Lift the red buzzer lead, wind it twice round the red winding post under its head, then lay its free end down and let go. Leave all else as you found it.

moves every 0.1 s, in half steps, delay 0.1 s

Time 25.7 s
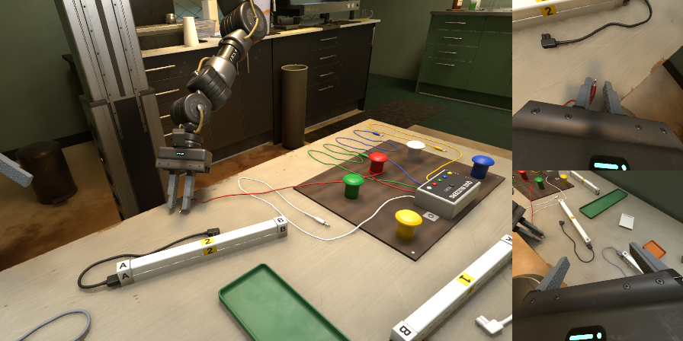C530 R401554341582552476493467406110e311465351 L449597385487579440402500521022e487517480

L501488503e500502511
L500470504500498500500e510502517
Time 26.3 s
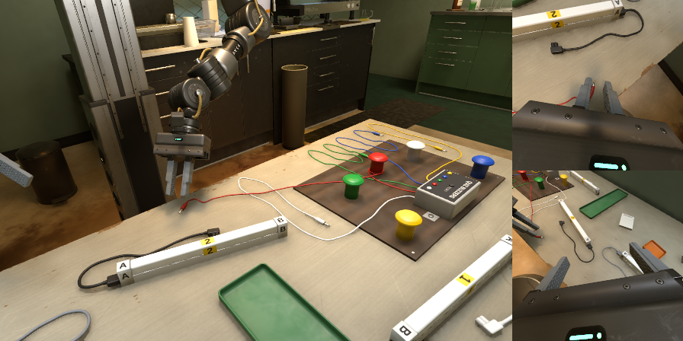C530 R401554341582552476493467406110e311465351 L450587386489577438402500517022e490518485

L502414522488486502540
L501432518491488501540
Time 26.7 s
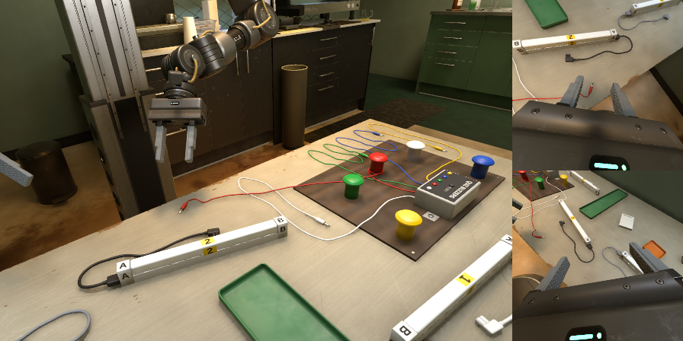C530 R401554342582552476493467406110e311465351 L450569390495573431400500508058e495518492

L499496502498500499538
hold
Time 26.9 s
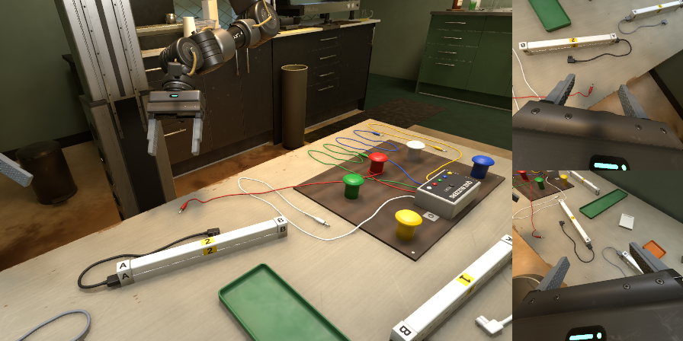C530 R401554341582552476493467406110e311465351 L450567391495572431400500506087e496517493

L500500500500500500500
hold
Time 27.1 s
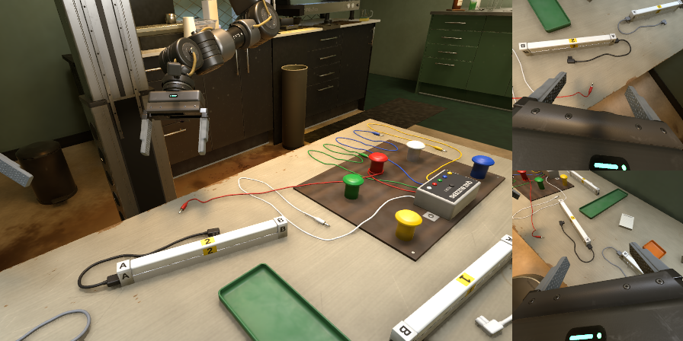C530 R401554341582552476493467406110e311465351 L450567391496572431400500507110e496517493

hold
hold
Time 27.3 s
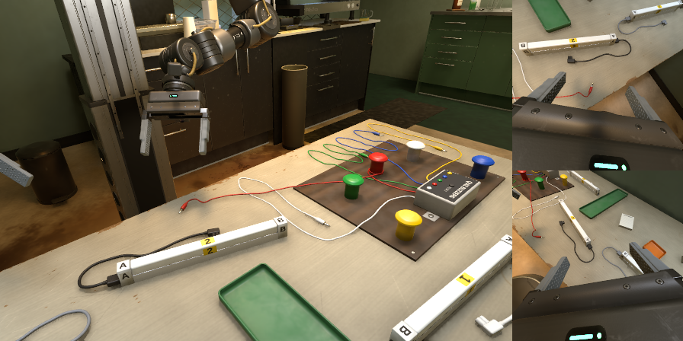C530 R401554341582552476493467406110e311465351 L450567391496572431400500506110e496517493

hold
hold
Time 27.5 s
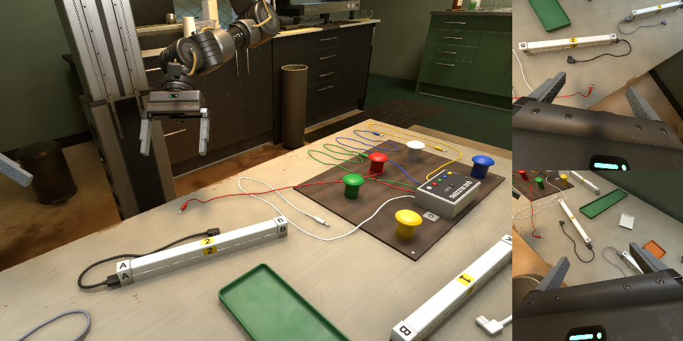C530 R401554341582552476493467406110e311465351 L450567391496572431400500506110e496518493

hold
hold
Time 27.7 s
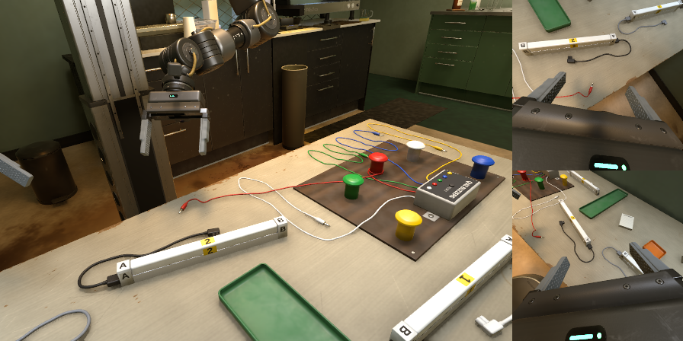C530 R401554341582552476493467406110e311465351 L450567391495572431400500506110e496518493

hold
hold
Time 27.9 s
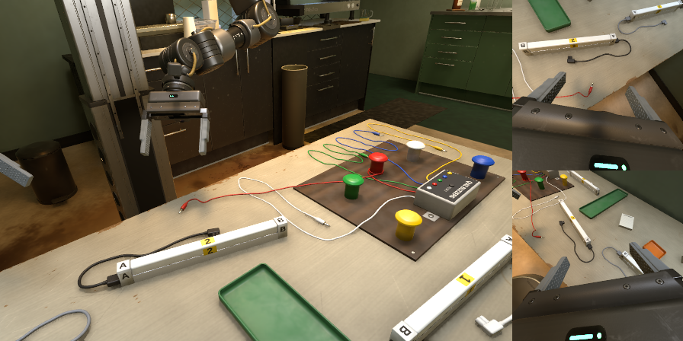C530 R401554341582552476493467406110e311465351 L450567391495572431400500506110e496518493

done
